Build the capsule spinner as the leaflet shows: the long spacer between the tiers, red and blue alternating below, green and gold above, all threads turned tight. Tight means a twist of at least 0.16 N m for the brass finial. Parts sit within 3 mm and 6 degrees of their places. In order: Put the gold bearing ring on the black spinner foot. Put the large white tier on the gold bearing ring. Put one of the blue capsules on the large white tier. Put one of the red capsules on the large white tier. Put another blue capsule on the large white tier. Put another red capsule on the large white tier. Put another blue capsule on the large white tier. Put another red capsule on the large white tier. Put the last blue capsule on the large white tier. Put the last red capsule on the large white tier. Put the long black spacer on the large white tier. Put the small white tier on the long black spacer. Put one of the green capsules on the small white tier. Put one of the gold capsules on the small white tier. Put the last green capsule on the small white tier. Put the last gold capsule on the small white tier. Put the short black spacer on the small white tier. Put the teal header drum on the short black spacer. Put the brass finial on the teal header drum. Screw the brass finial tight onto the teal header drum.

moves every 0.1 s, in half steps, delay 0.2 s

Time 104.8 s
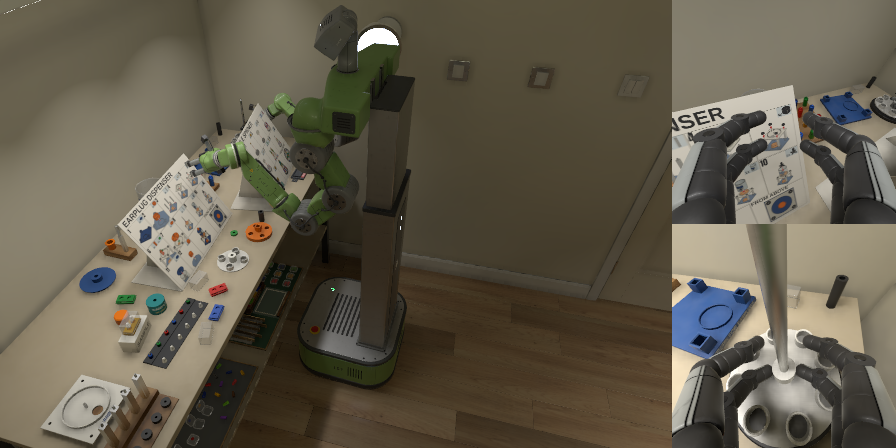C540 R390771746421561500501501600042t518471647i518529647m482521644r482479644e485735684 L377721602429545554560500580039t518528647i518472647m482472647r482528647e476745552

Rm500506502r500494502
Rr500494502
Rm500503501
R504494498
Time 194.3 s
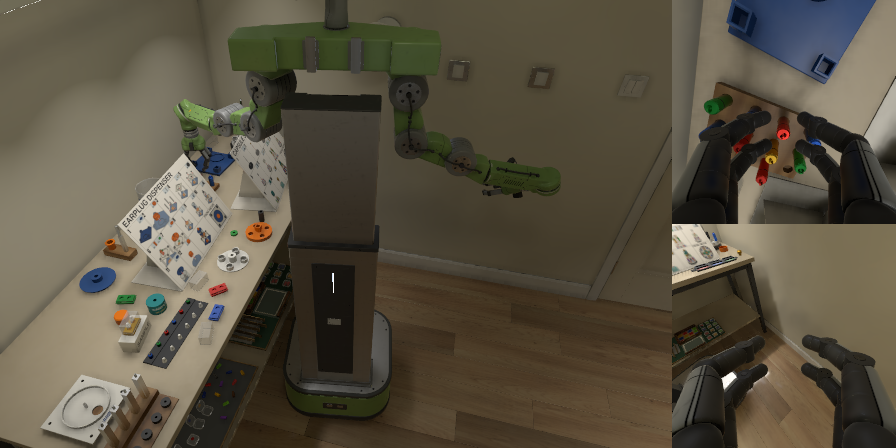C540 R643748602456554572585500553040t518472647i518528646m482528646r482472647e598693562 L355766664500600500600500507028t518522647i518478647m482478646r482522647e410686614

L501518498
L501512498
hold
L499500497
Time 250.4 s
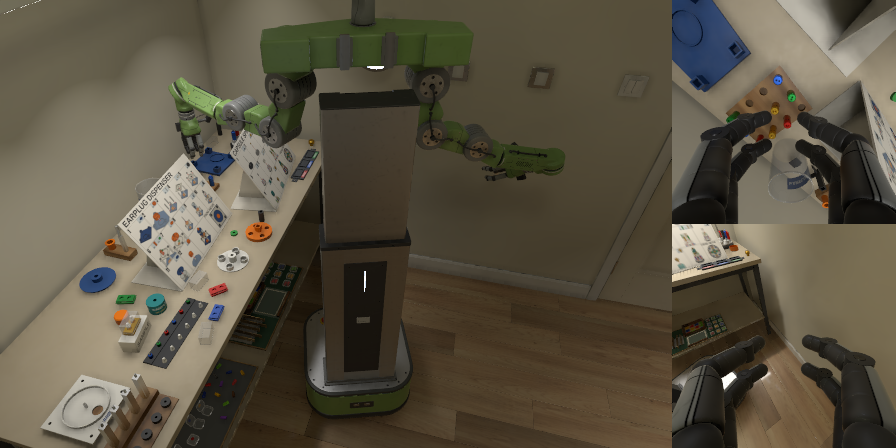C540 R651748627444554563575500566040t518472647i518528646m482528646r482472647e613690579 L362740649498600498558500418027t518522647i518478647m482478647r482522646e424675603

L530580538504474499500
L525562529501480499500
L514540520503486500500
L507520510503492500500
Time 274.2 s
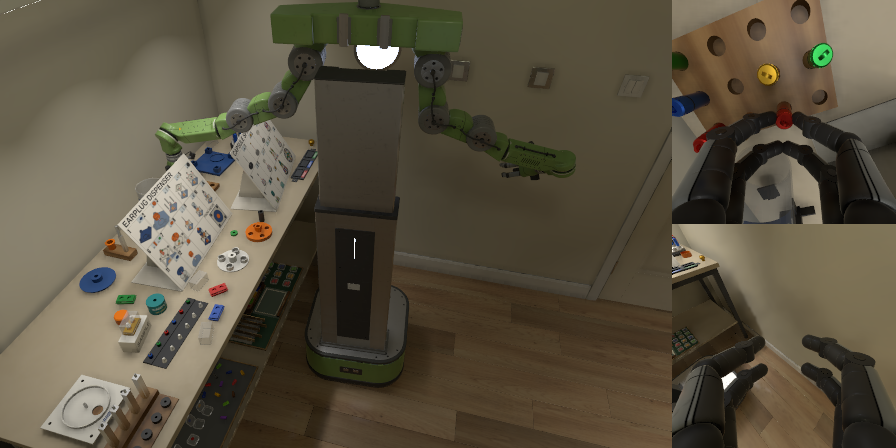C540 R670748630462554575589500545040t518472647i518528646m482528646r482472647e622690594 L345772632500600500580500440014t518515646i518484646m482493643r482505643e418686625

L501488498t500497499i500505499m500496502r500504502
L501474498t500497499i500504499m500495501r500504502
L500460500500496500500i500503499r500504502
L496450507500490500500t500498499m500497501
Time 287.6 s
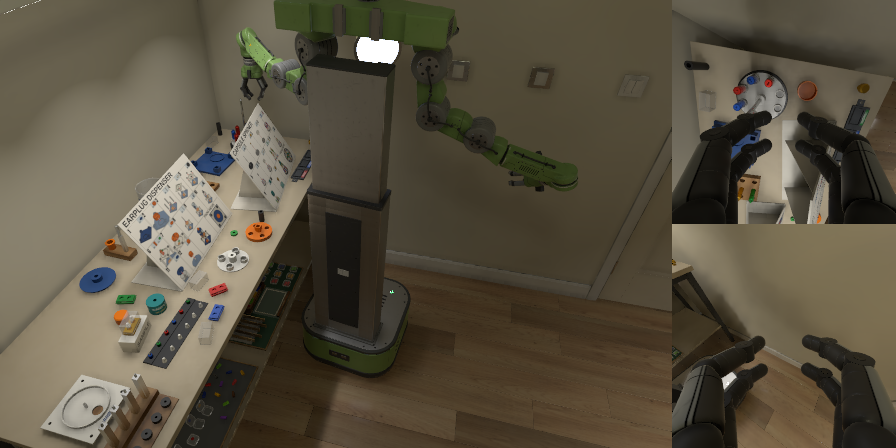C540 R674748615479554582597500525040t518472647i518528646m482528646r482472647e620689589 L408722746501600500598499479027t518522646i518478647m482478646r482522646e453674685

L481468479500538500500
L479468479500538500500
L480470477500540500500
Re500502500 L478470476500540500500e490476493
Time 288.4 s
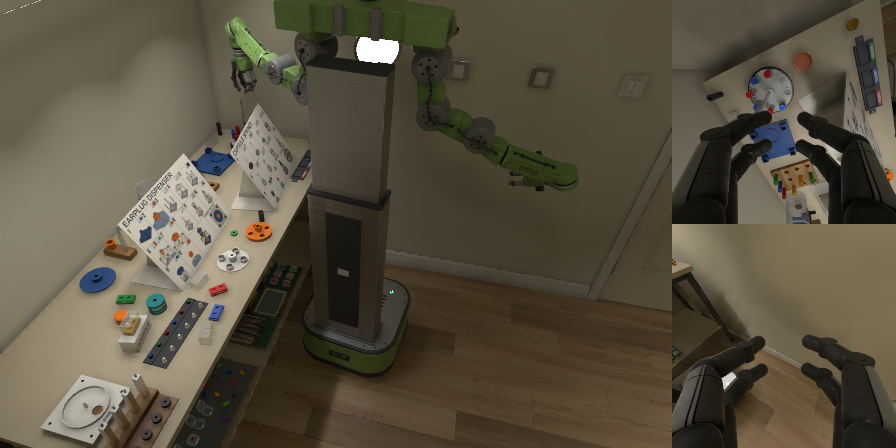C540 R674748615479554582597500525040t518472647i518528646m482528646r482472647e620689589 L399710738500600500571500430027t518522646i518478647m482478646r482522646e448668682

L448538473500540500500
L448540471500540500500
L448540471499540502500
L448542471501538503500
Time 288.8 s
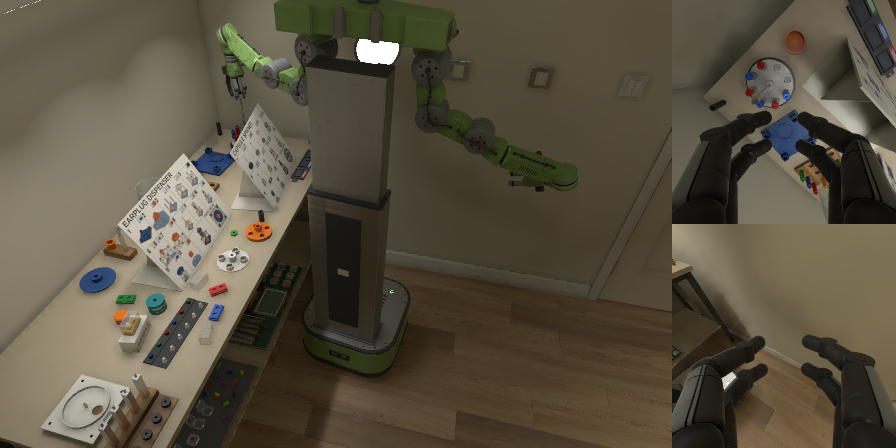C540 R674748615479554582597500525040t518472647i518528646m482528646r482472647e619690589 L389717732501600500548499412027t518522646i518478647m482478646r482522646e443673681

L446542471502538501500
L446542471502540501500
L446540471499540502500
L450538472501538503500
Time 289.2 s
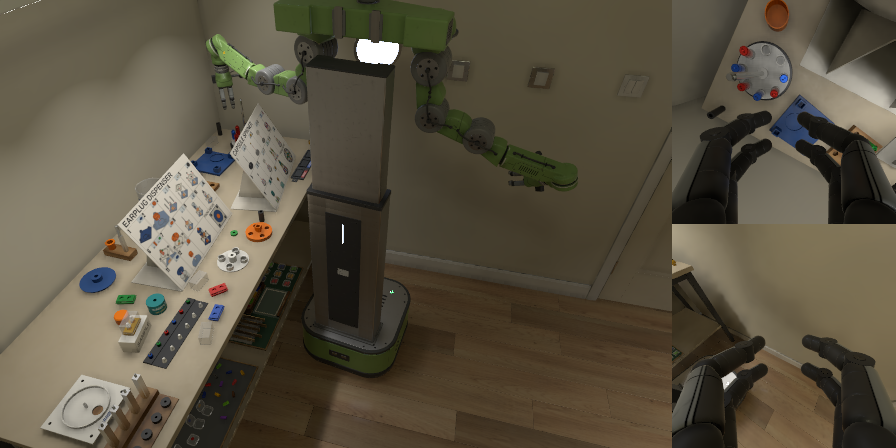C540 R674748615479554582597500525040t518472647i518528646m482528646r482472647e619690589 L378726726501600500522500402027t518522646i518478647m482478646r482522646e436678680

L461530477501530503500
L472522483501520503500
L486508491499510502500
hold
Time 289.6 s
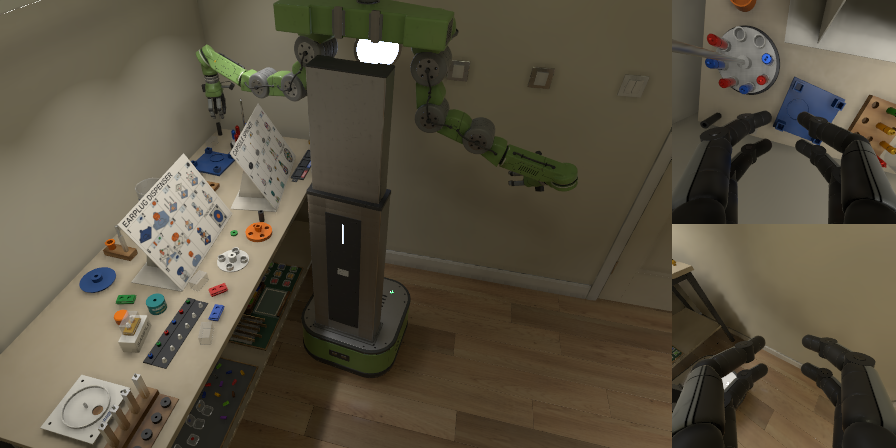C540 R674748615479554582597500525040t518472647i518528646m482528646r482472647e619690589 L369733721501600500497500400027t518522646i518478647m482478646r482522646e432680679

hold
hold
hold
hold
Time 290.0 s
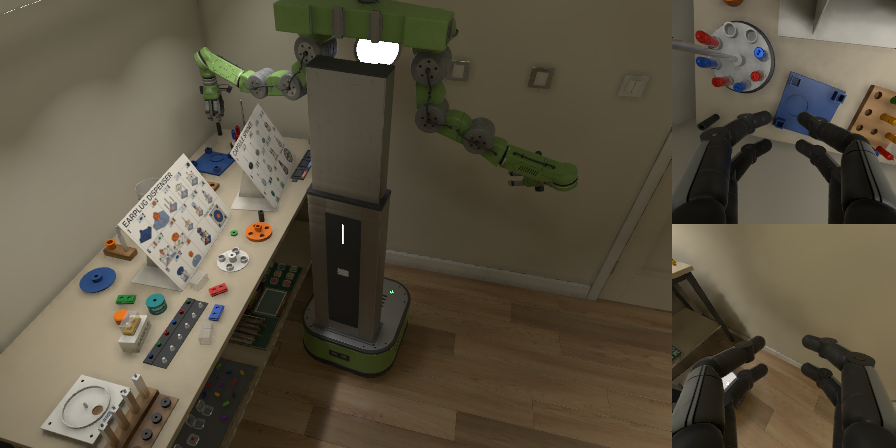C540 R674748615479554582597500525040t518472647i518528646m482528646r482472647e619690589 L368734721500600500495500400027t518522646i518478647m482478646r482522646e431680679

B497501501
B488502504
L499500497 B475504509
B461506514
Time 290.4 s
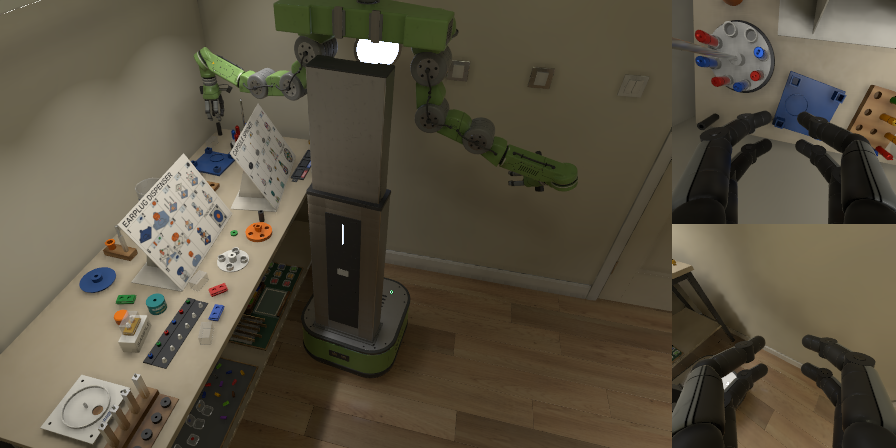C540 R674748615478554581597500526040t518472647i518528646m482528646r482472647e618690588 L367734720500600499495499400027t518522646i518478647m482478646r482522646e430680677

B450507517
B443508519
B440509520
B441509521
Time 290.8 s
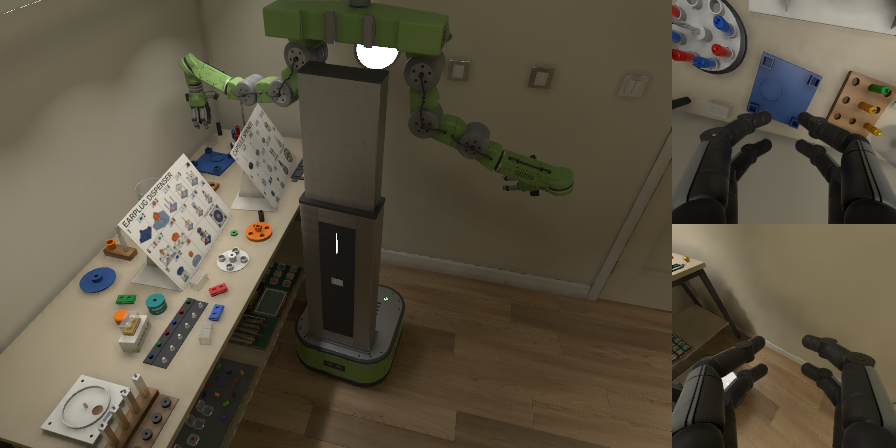C540 R663748604475554580595500530040t518472647i518528646m482528646r482472647e610689576 L352734695500600500500500400027t518522646i518478647m482478646r482522646e417680656

B445508519
B453507517
B463506513
B476504509
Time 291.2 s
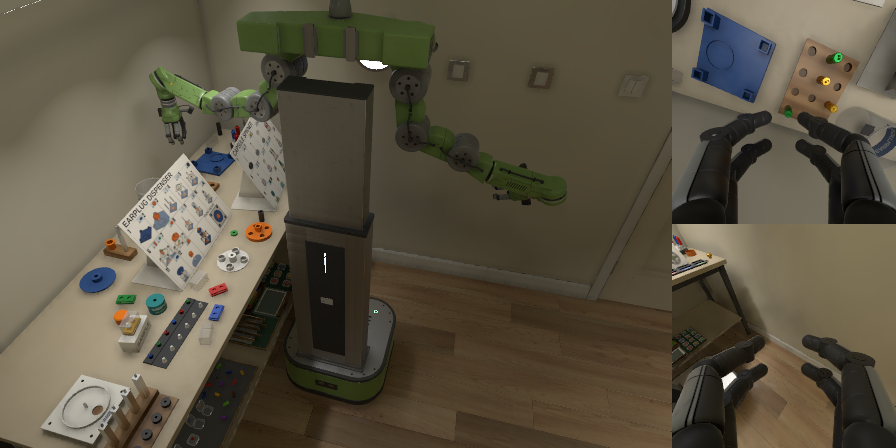C540 R651748591470554579594499535040t518472647i518528646m482528646r482472647e599690561 L335734665501600500505500400027t518522646i518478647m482478646r482522646e403680630

B489501503
hold
hold
hold
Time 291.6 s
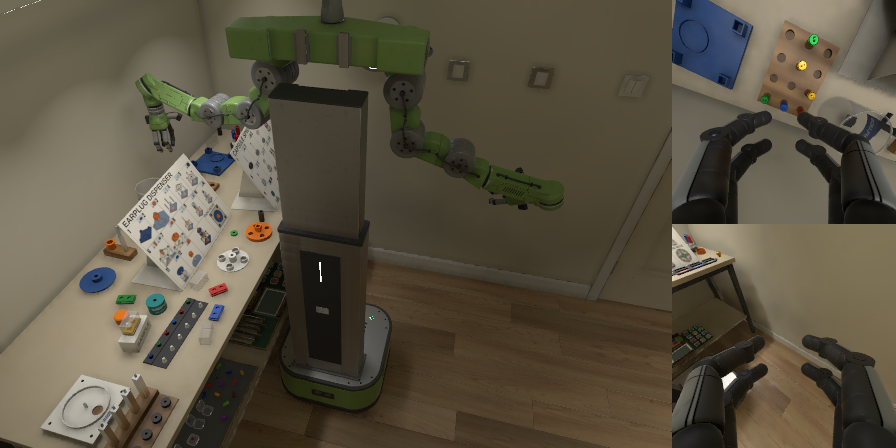C540 R648748588469554579593499537040t518472647i518528646m482528646r482472647e597690556 L331734656501600500507500400027t518522646i518478647m482478646r482522646e399680623

hold
hold
hold
hold
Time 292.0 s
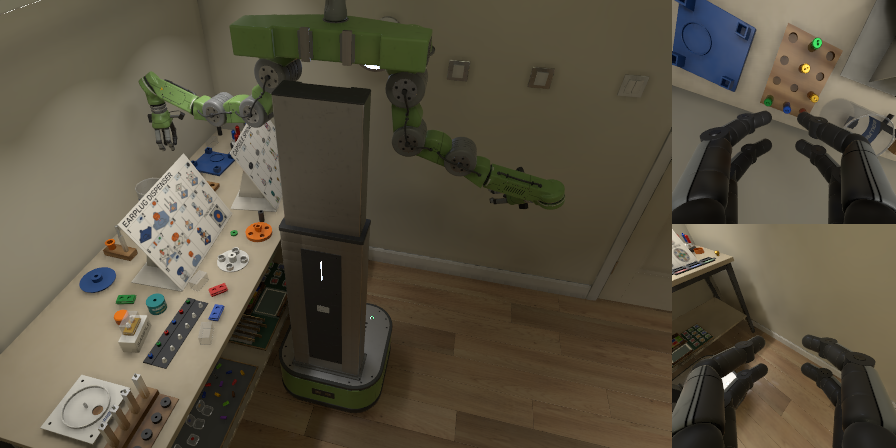C540 R648748589469554578593500537040t518472647i518528646m482528646r482472647e597690557 L332734658500600499507499400027t518522646i518478647m482478646r482522646e400680623

hold
hold
R502502501 L502500501
R501510498e500510500 L501510498e500510500
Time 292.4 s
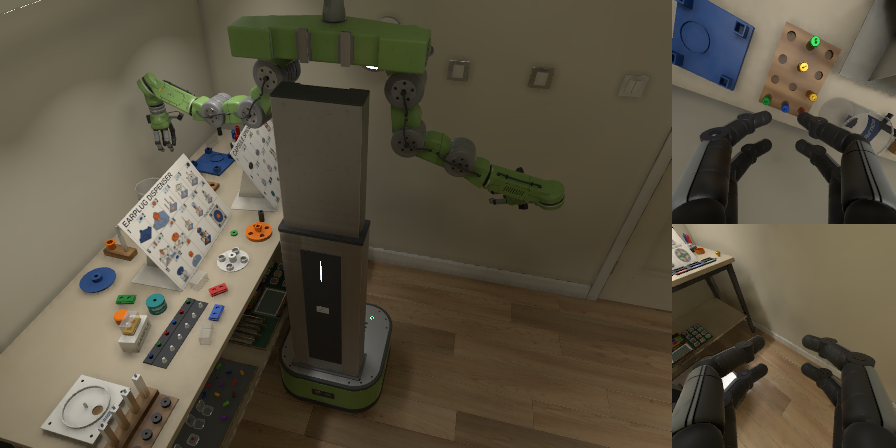C540 R648748588469554579593500537040t518472647i518528646m482528646r482472647e597690556 L331734657500600500507500400027t518522646i518478647m482478646r482522646e399680623

R501526498e500526500 L499526497e500528500
R499542497e500542500 L499540497e500542500
R501544498e500546500 L501544498e500546500
R501538498e500540500 L503538499e500540500
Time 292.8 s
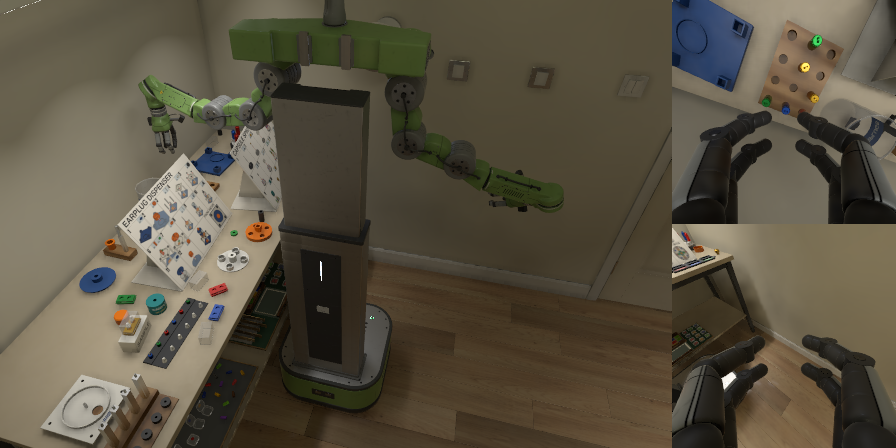C540 R648753588469554578593500537040t518472647i518528646m482528646r482472647e597694556 L331739657500600500507500400027t518522646i518478647m482478646r482522646e399685623

R502524501e500526500 L502524501e500526500
R500510500 L500506500
hold
hold
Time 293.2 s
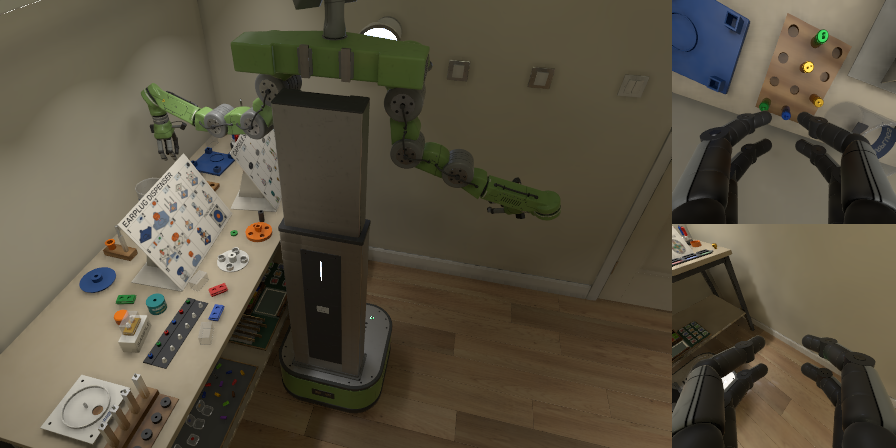C540 R648759589469554578593500537040t518472647i518528646m482528646r482472647e597700556 L332745657500600500507500400027t518522646i518478647m482478646r482522646e399690623

hold
hold
L499514497
L500534496
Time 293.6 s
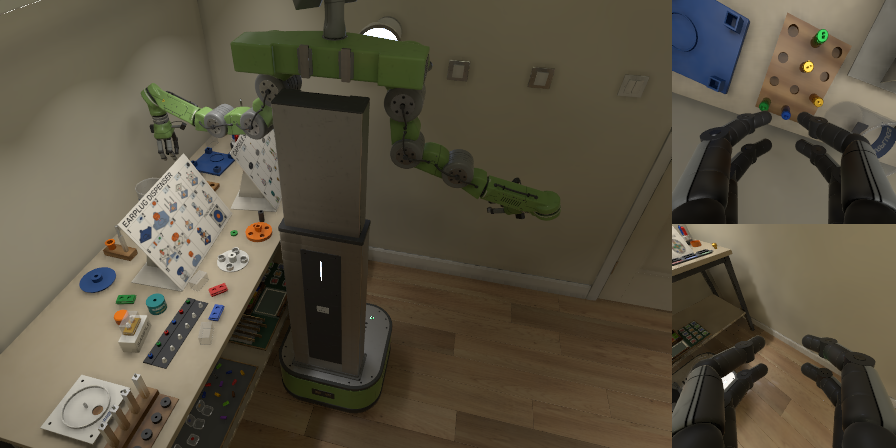C540 R648758588469554579593500537040t518472647i518528646m482528646r482472647e597700556 L331745657500600500507500400027t518522646i518478647m482478646r482522646e400690623

L499558493
L497574492
L499566493
L500546496
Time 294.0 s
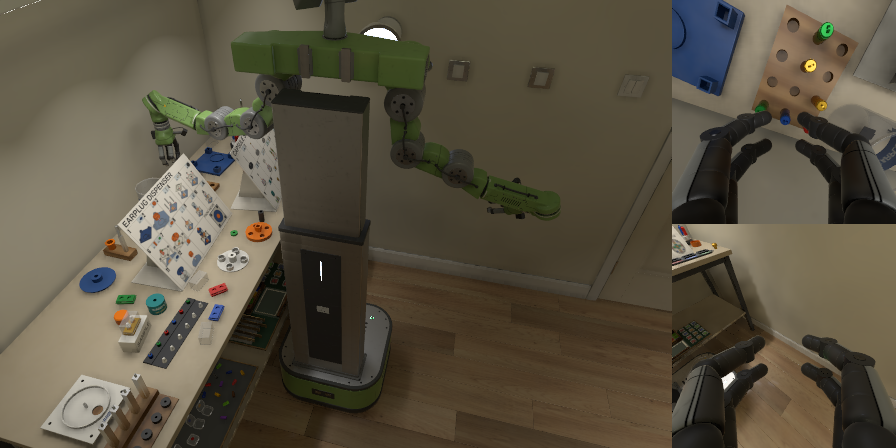C540 R648759588469554578593500537040t518472647i518528646m482528646r482472647e597700556 L331755656501600500507499400027t518522646i518478647m482478646r482522646e399694622

L499524497501498503500
L501512498
hold
L501500498
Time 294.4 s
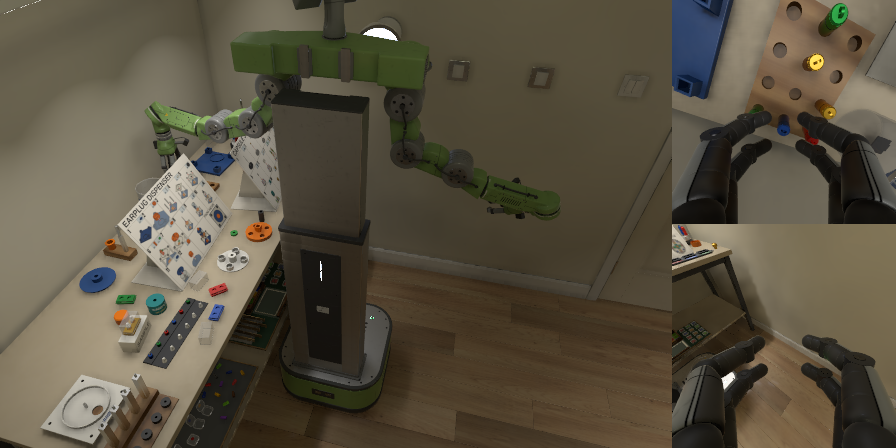C540 R648758588469554578593500537040t518472647i518528646m482528646r482472647e597700556 L331762656500600500508500400027t518522646i518478647m482478646r482522646e400696622

hold
hold
L500506500
L500512500
L500524500500502500500
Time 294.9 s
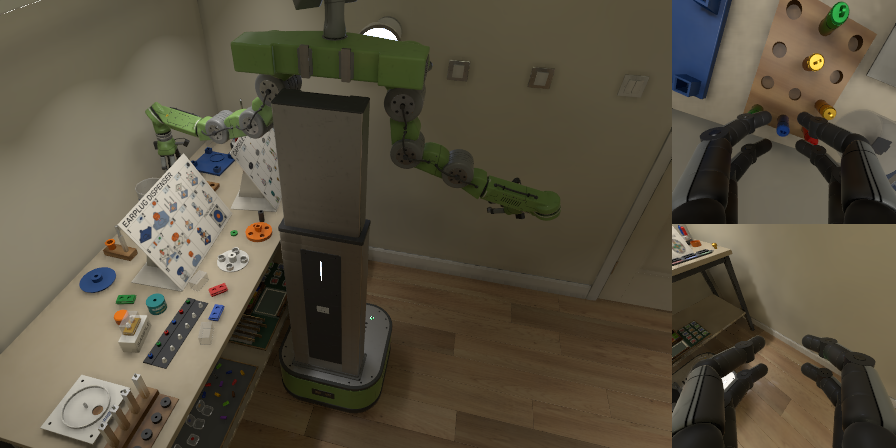C540 R648759588469554578593500537040t518472647i518528646m482528646r482472647e597700556 L331762656500600500508500400027t518522646i518478647m482478646r482522646e400696622

L501532498
L501534498
L500528500
L500520500
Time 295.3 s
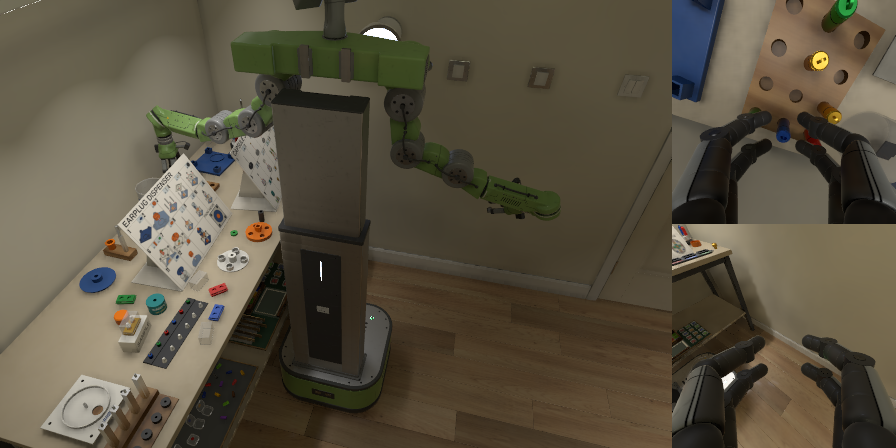C540 R648759588469554579593500537040t518472647i518528646m482528646r482472647e597700556 L331768656500600500507500400027t518522646i518478647m482478646r482522646e399696622

L500510500
hold
hold
Lt500498500i500503500m500502500r500498500
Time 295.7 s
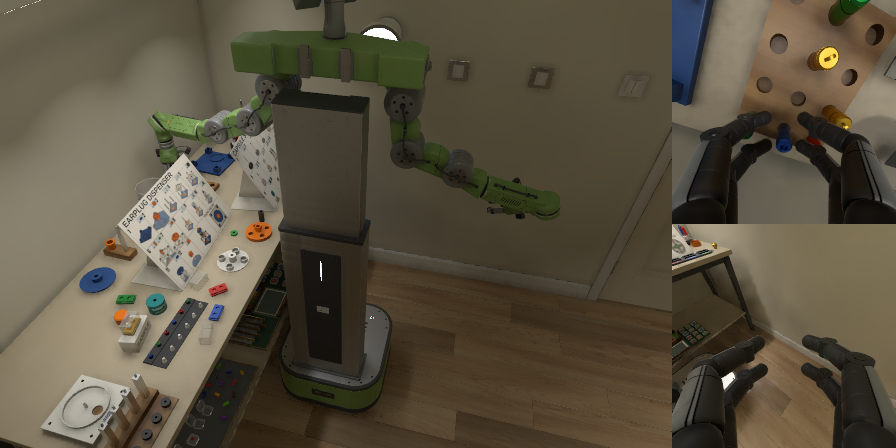C540 R648759588469554578593500537040t518472647i518528646m482528646r482472647e597700556 L331772656500600500507500400027t518522646i518478647m482478646r482522646e399697622

Lt500496500i500505500m500504500r500495500
Lt500496500
Lt500496500i500505500m500504500r500495500
Lt500500501i500501500m500501500r500499500
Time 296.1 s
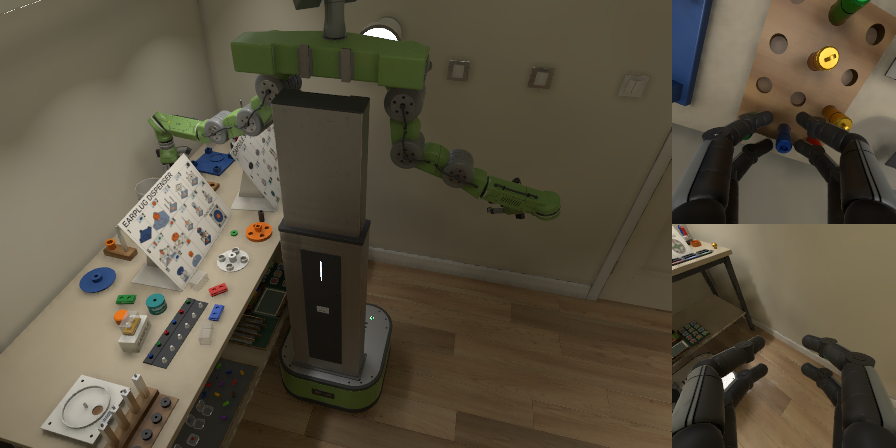C540 R648759588469554578593500537040t518472647i518528646m482528646r482472647e597700556 L331772656500600500507500400020t518519646i518482647m482481646r482519646e399697622

Lt500494498i500510497m500509497r500490497
Lt500487494i500520491m500520492r500480491
Lt500482492i500525488m500526489r500474488
Lt500489495i500516492m500522490r500478490
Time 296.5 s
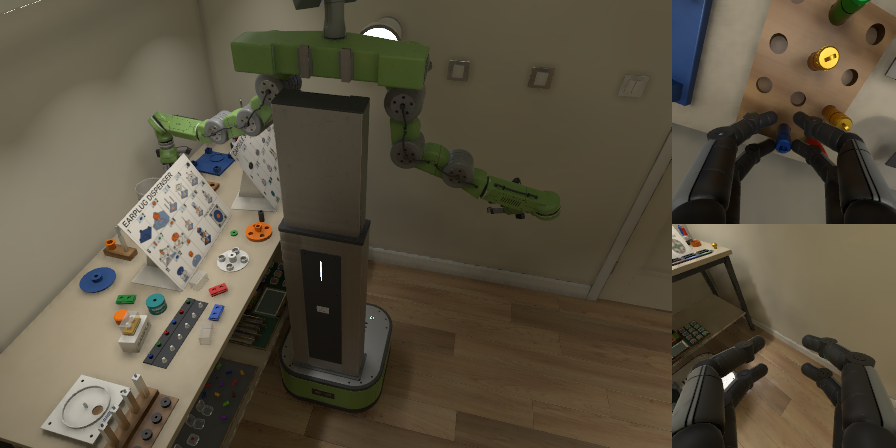C540 R648759588469554578593500537040t518472647i518528646m482528646r482472647e597700556 L331772656500600500507500400005t518512644i518491644m482484646r482515646e399697622

Lt500497499i500504498m500516493r500484493
Lt500508504i500487505m500500501r500501501
hold
Lm500500501r500500501
Li500495502
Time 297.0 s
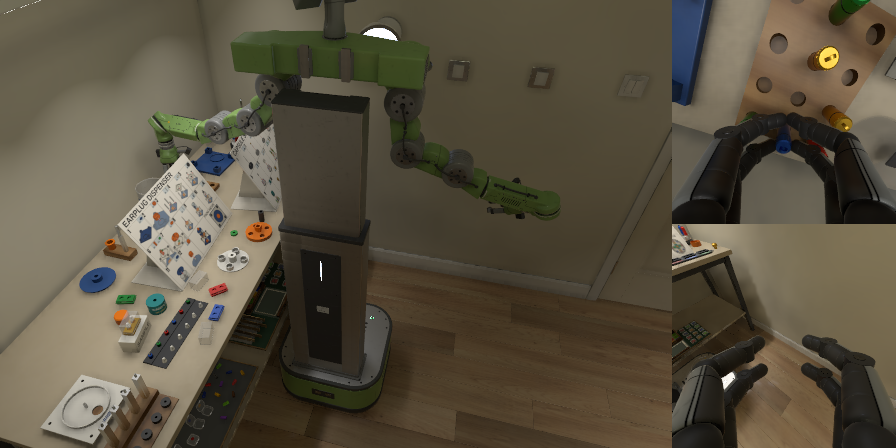C540 R648759588469554578593500537040t518472647i518528646m482528646r482472647e597700556 L331772656500600500507500400008t518513646i518489645m482483647r482517647e399697622

L501496498t500500501i500499501m500502500
L501490498t500499500r500498500
L501478498501498498500m500503500
L501466498r500497500
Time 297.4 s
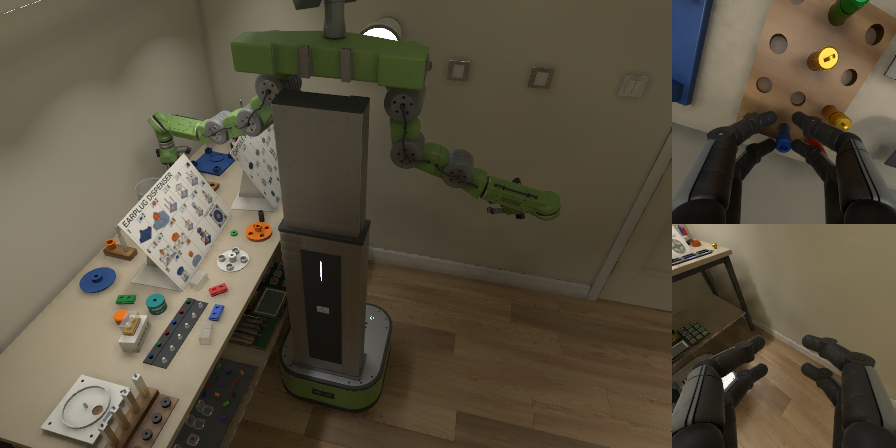C540 R648759588469554578593500537040t518472647i518528646m482528646r482472647e597700556 L331771656500600500507500400015t518515647i518485647m482483647r482517647e399697622

L501452498500494500500
L501446498500486500500m500503499r500497499
L501438498500476500500r500496498
L501438498501470498500m500504499
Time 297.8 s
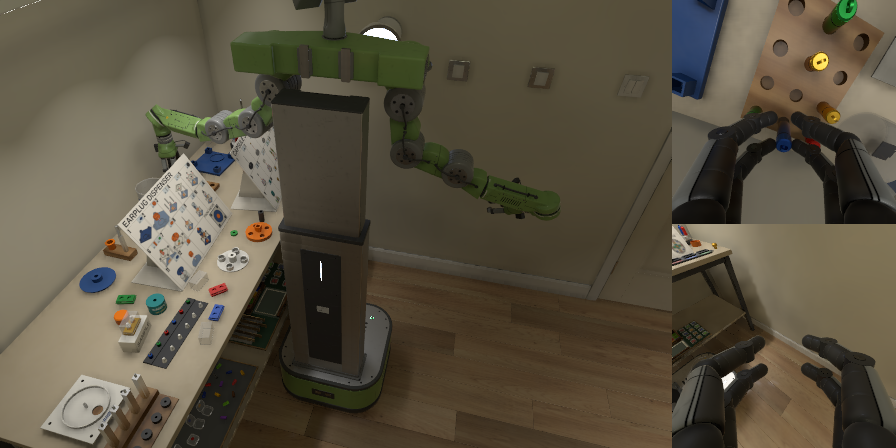C540 R648759588469554578593500537040t518472647i518528646m482528646r482472647e597700556 L331762656500600500512500401014t518515647i518485647m482483648r482517648e400695622

L501438498501468498500
L501444498500468500500m500504498
L500454500500474500500
L500470500499482497500r500496498
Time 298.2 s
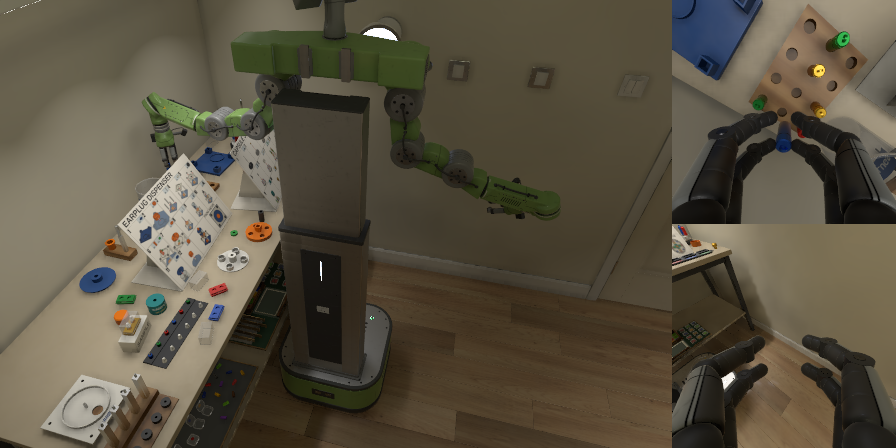C540 R648759588469554578593500537040t518472647i518528646m482528646r482472647e597700556 L331749655500600501534501406014t518515647i518485647m482484648r482516647e400692622

L498484499m500504498
Lm500505498
L501500498500500500500r500495499
hold
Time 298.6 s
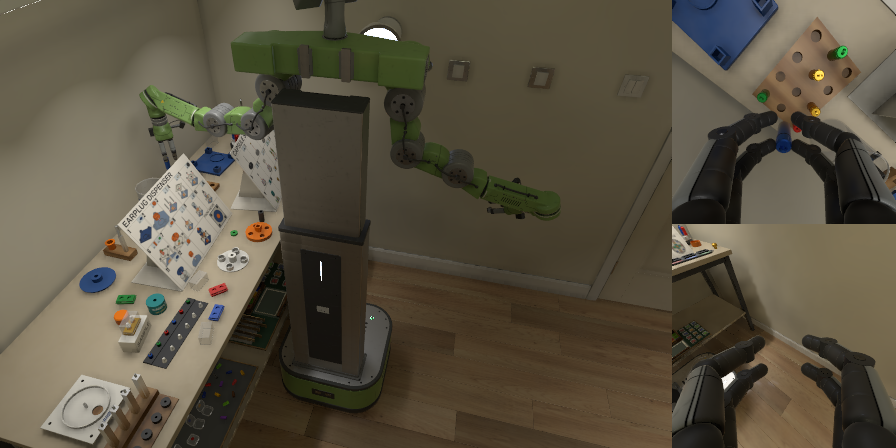C540 R648759588469554578593500537040t518472647i518528646m482528646r482472647e597700556 L331746656501600500541500409014t518515647i518485647m482484647r482516646e399689622

hold
hold
hold
R501496498 L501494498m500505499r500494498
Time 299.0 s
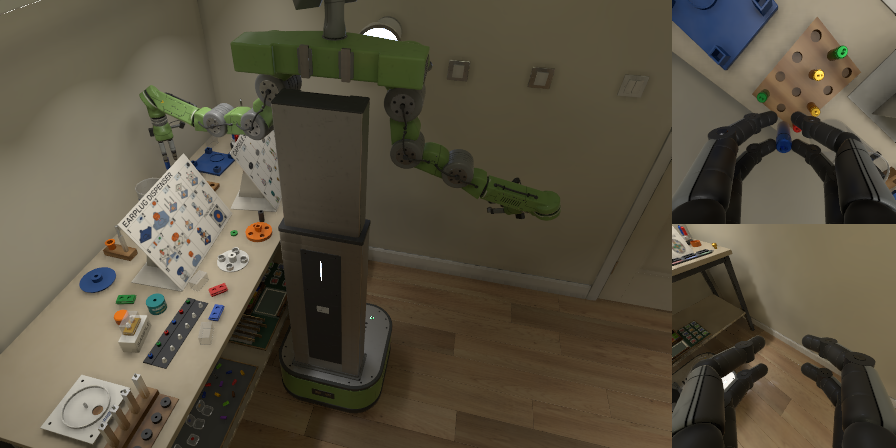C540 R648759588469554579593500537040t518472647i518528646m482528646r482472647e597700556 L331746656500600500541500409014t518515647i518485647m482484646r482516647e399689622

R501482498e500482500 L501480498e501488498
R501466498e500466500 L501464498m500506499e500474500
R501454498e500458500 L500454500e500462500
R500458500e500460500 L501456498m500506498r500494498e500460500
R500466500e502464501 L501466498e500464500
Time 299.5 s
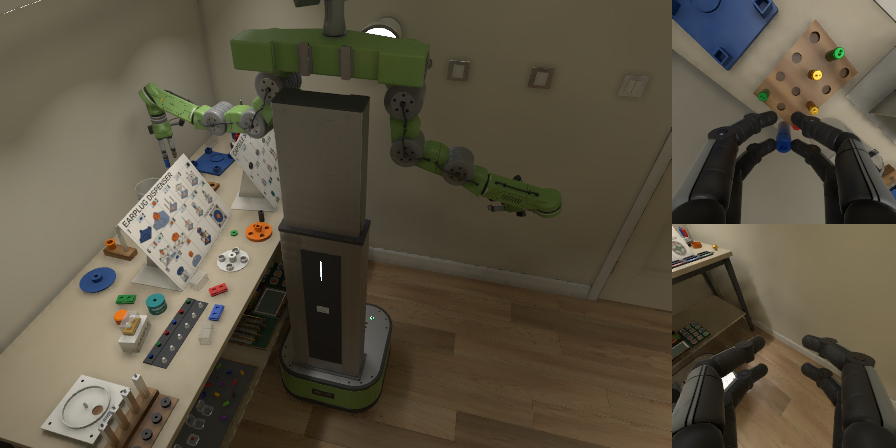C540 R648754588469554578593500537040t518472647i518528646m482528646r482472647e597695556 L331740656500600500541500409014t518515647i518485647m482484647r482516647e399685622

Re503478499 L501482498e503476499
Lm500506498e500490500
Lr500493498
hold
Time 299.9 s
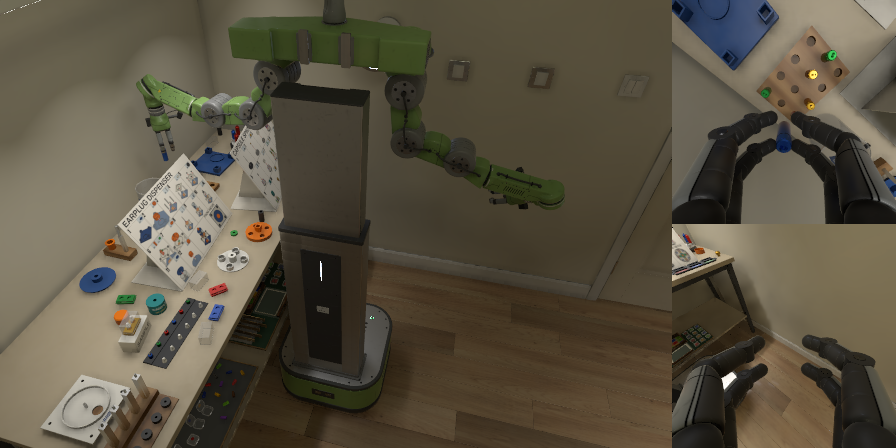C540 R648748588469554579593500537040t518472647i518528646m482528646r482472647e597690556 L331735655500600500541500409014t518515647i518485647m482484647r482516647e399679622

Lr500493497
Lm500507497
hold
B506499498
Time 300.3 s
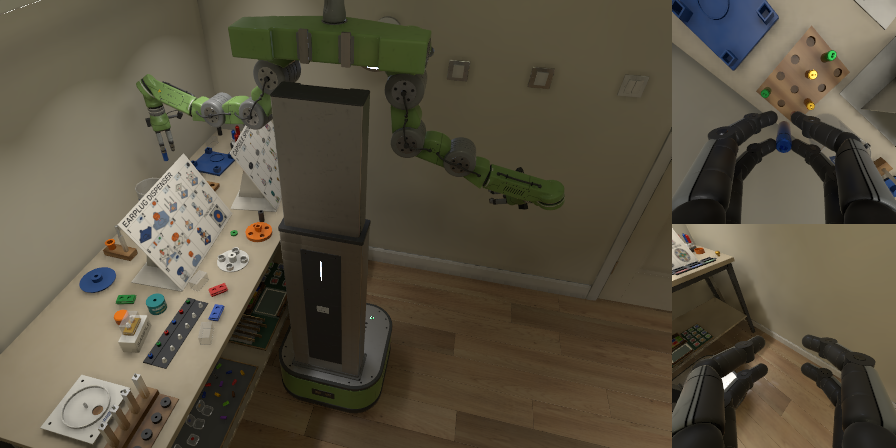C540 R648748589469554579593500537040t518472647i518528646m482528646r482472647e597690556 L331735656501600500541500409014t518515647i518485647m482484647r482516647e399679622

B517497494
B530495489
Lr500492498 B540493486
B549492483
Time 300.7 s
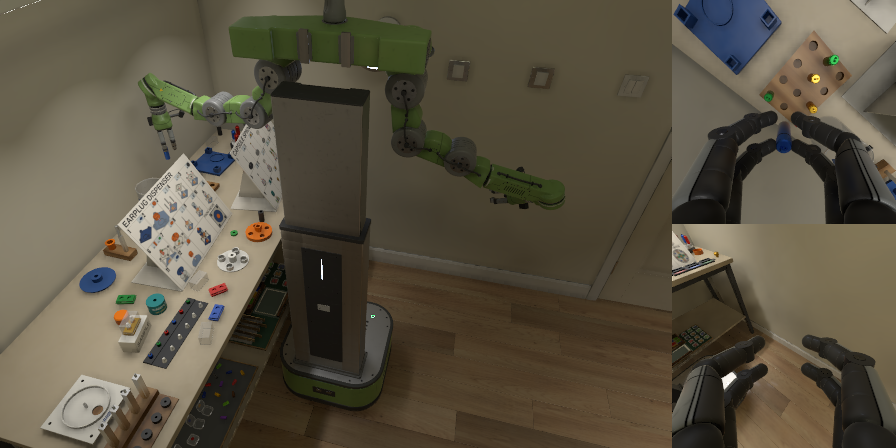C540 R650747590471553579594499535040t518472647i518528646m482528646r482472647e599690561 L334735662501600501540501408014t518515647i518485647m482484647r482516646e403679629

B555491481
B558490480
R501500496 B557490480
B553491481
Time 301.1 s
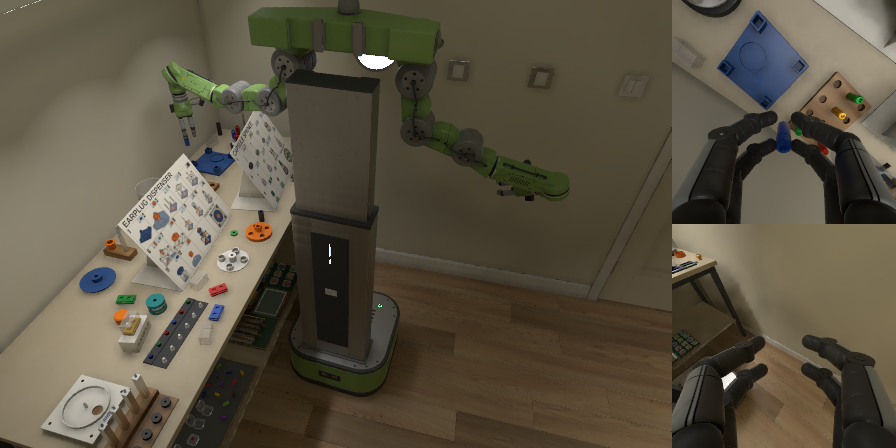C540 R662748604475554580595500530040t518472647i518528646m482528646r482472647e609690575 L350735693501600500535500406014t518515647i518485647m482484647r482516647e416679654

Lm500508498r500492497 B546492483
B537493487
B526495491
Lm500508497 B514498495
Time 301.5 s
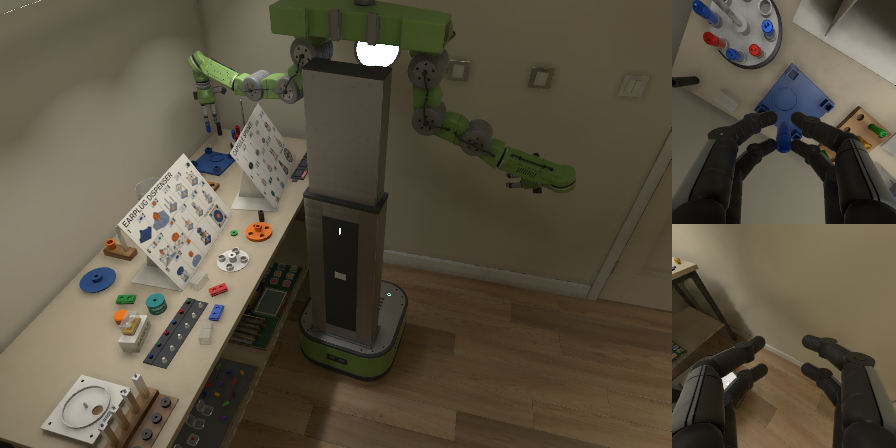C540 R673748614478554581597500526040t518472647i518528646m482528646r482472647e618690587 L366735718500600500530500405014t518515647i518485647m482484647r482516647e430679676

hold
Lr500492497
Lm500508497
hold
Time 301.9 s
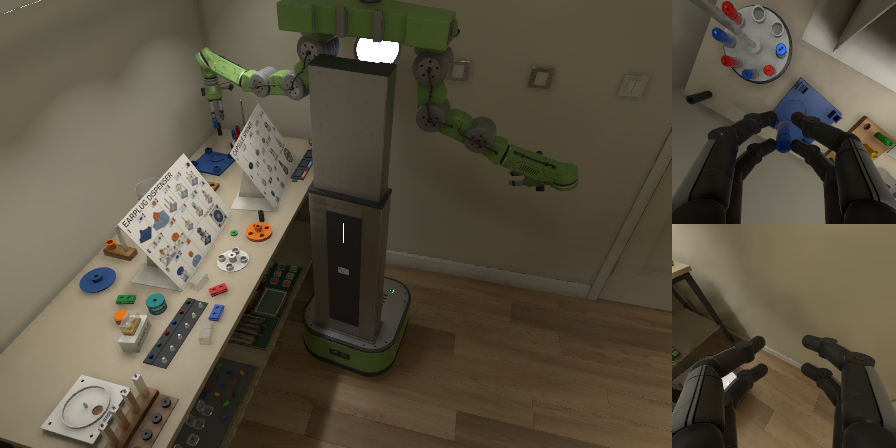C540 R675748615479554582597500525040t518472647i518528646m482528646r482472647e620690590 L368735721500600500529500404014t518515647i518485647m482484647r482516647e432679679

Lm500509497
hold
hold
hold
